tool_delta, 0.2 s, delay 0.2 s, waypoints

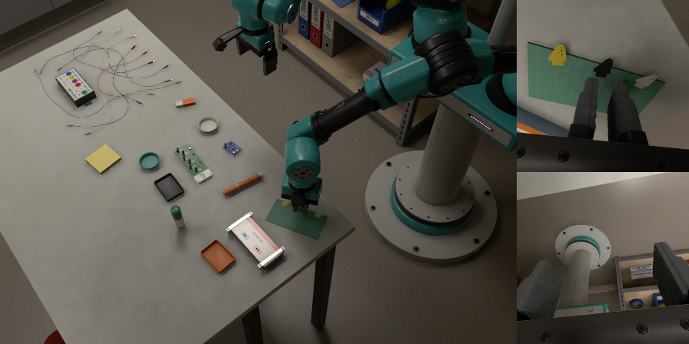R -54 1003 1075, 0 100 0, -64 0 77, 94. L 52 1239 764, 0 100 -5, 96 -1 -28, 15. Camera 1280, -4 82 58, 100 5 0

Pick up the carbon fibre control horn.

R500500500 L494497510500500500500
